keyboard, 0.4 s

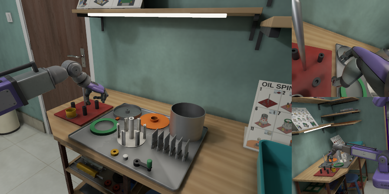R -250 388 835, -11 99 13, 83 2 55, 57, tips 15 11 122, 24 83 123, 6 83 123, -9 31 77, -18 31 69. Base. Camera 484, 1 39 92, 100 -3 0

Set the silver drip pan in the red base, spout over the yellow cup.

> d93 f6 w19 i6 q14 j5 little 0 0 1
